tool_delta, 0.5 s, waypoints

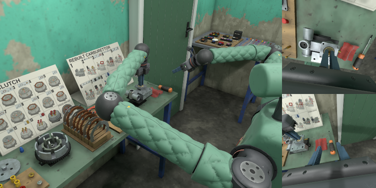R 235 610 1308, -62 62 49, 62 0 78, 48. L 13 675 1244, 0 100 0, 61 0 79, 6. Base. Camera 1626, 1 52 86, 100 -2 0

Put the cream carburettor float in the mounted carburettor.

R500500500 L500500512500500500494 B500500500
